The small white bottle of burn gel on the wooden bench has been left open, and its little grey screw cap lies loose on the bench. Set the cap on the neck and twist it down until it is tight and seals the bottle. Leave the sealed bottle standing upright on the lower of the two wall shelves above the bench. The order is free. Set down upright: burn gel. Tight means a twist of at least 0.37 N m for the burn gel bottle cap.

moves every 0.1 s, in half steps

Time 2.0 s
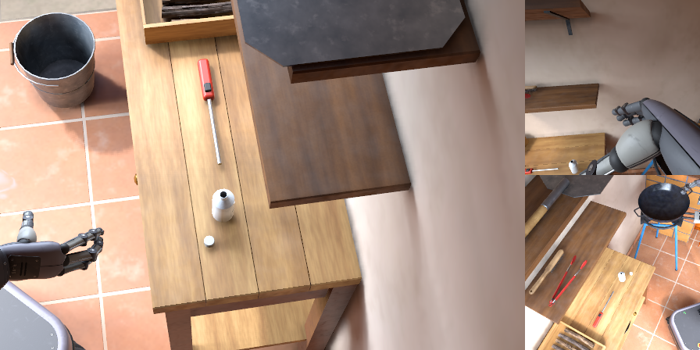C565 R450780355519563575596503474081t513490603i518589604m503590605r489590602e391788386

R498498502
R500500502
R508506500500502502500
R524518497499506504500
R543532491498510511500e516502499
R564550485497514515500e524502495
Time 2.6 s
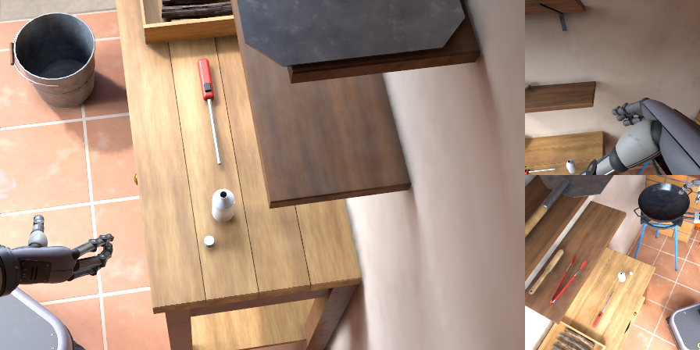C565 R454783353519564574595506470081t513490603i518589604m503590605r489590602e392788386

R584570481494518520500e531502494
R599592476492522522500e540506494
R611616472487524527500e550508494
R618640470484526530500e556512493
R621662472480526531500e562514492
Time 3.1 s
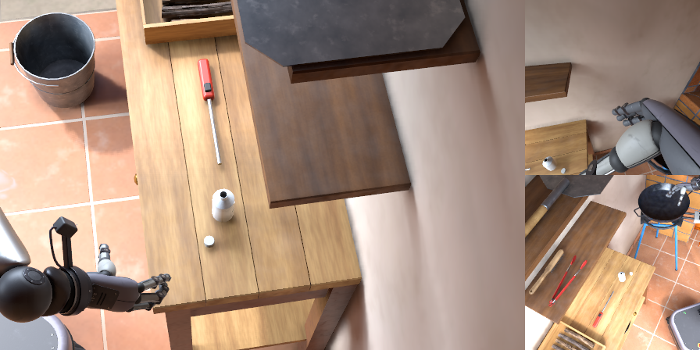C565 R475804348518572567588519456081t513490603i518589604m503590605r489590602e400789384

R624682475475524529500e567518489
R626696487473518526500e573522485
R630708507475510517500e578528480
R632712537483504506500e578532474
R629714566491500498500e579536468
